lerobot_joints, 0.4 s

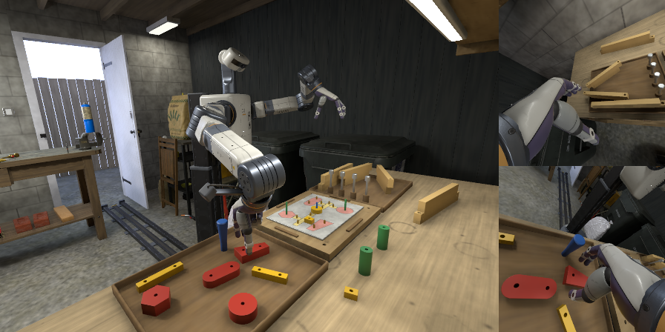R joints 86 72 -113 34 122 -111 -163, 344 -680 57, 0 1 -100, -54 84 1, 64, tips 15 7 125, 24 86 126, 6 86 125, -10 40 66, -22 39 59. L joints 97 26 -68 107 66 -105 73, 528 46 314, 0 0 -100, -100 0 0, 96, tips 15 12 123, 21 -106 124, 4 -106 125, -13 -107 122, -28 -104 102. Torso joints 692. Base. Camera 533 -1194 384, -30 92 -24, 95 30 -4
{"right_j1.pos": 86.4, "right_j2.pos": 72.2, "right_j3.pos": -112.6, "right_j4.pos": 33.7, "right_j5.pos": 122.3, "right_j6.pos": -110.9, "right_j7.pos": -163.4, "right_grip.pos": 67, "right_thumb_x.pos": 15.1, "right_thumb_y.pos": 7.2, "right_thumb_z.pos": 124.7, "right_index_x.pos": 23.9, "right_index_y.pos": 86.0, "right_index_z.pos": 125.5, "right_middle_x.pos": 6.4, "right_middle_y.pos": 86.1, "right_middle_z.pos": 125.4, "right_ring_x.pos": -9.5, "right_ring_y.pos": 39.9, "right_ring_z.pos": 66.1, "right_little_x.pos": -21.7, "right_little_y.pos": 39.0, "right_little_z.pos": 59.4, "left_j1.pos": 96.8, "left_j2.pos": 25.5, "left_j3.pos": -68.1, "left_j4.pos": 107.4, "left_j5.pos": 65.8, "left_j6.pos": -104.5, "left_j7.pos": 73.4, "left_grip.pos": 100, "left_thumb_x.pos": 15.0, "left_thumb_y.pos": 12.0, "left_thumb_z.pos": 123.1, "left_index_x.pos": 21.1, "left_index_y.pos": -105.6, "left_index_z.pos": 124.2, "left_middle_x.pos": 4.0, "left_middle_y.pos": -106.2, "left_middle_z.pos": 125.3, "left_ring_x.pos": -12.6, "left_ring_y.pos": -106.9, "left_ring_z.pos": 121.5, "left_little_x.pos": -28.2, "left_little_y.pos": -104.4, "left_little_z.pos": 102.2, "t1.pos": 692.2, "forward.pos": 0.0, "left.pos": 0.0, "turn_left.pos": 0.0}

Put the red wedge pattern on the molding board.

{"right_j1.pos": 85.5, "right_j2.pos": 71.9, "right_j3.pos": -112.5, "right_j4.pos": 33.6, "right_j5.pos": 122.5, "right_j6.pos": -110.1, "right_j7.pos": -163.3, "right_grip.pos": 64, "right_thumb_x.pos": 15.2, "right_thumb_y.pos": 9.2, "right_thumb_z.pos": 124.7, "right_index_x.pos": 23.9, "right_index_y.pos": 83.5, "right_index_z.pos": 125.5, "right_middle_x.pos": 6.4, "right_middle_y.pos": 83.7, "right_middle_z.pos": 125.4, "right_ring_x.pos": -9.5, "right_ring_y.pos": 39.9, "right_ring_z.pos": 66.1, "right_little_x.pos": -21.5, "right_little_y.pos": 39.0, "right_little_z.pos": 59.5, "left_j1.pos": 96.8, "left_j2.pos": 25.5, "left_j3.pos": -68.1, "left_j4.pos": 107.4, "left_j5.pos": 65.8, "left_j6.pos": -104.5, "left_j7.pos": 73.5, "left_grip.pos": 100, "left_thumb_x.pos": 15.0, "left_thumb_y.pos": 11.9, "left_thumb_z.pos": 123.1, "left_index_x.pos": 21.1, "left_index_y.pos": -105.6, "left_index_z.pos": 124.2, "left_middle_x.pos": 4.0, "left_middle_y.pos": -106.2, "left_middle_z.pos": 125.3, "left_ring_x.pos": -12.6, "left_ring_y.pos": -106.9, "left_ring_z.pos": 121.5, "left_little_x.pos": -28.2, "left_little_y.pos": -104.3, "left_little_z.pos": 102.2, "t1.pos": 692.2, "forward.pos": -0.1, "left.pos": 0.2, "turn_left.pos": 0.0}
